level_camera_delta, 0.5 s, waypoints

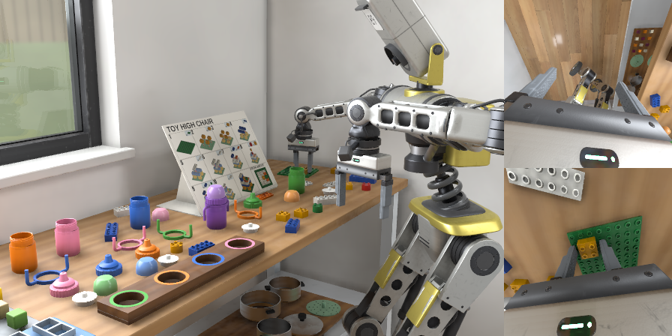R 195 517 2165, 0 100 0, -91 0 42, 43. L 238 373 1202, 0 100 0, -64 0 77, 110. Base. Camera 545, 0 23 97, 100 0 0

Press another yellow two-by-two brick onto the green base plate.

R499443484499501500500 L500500500 B500500500
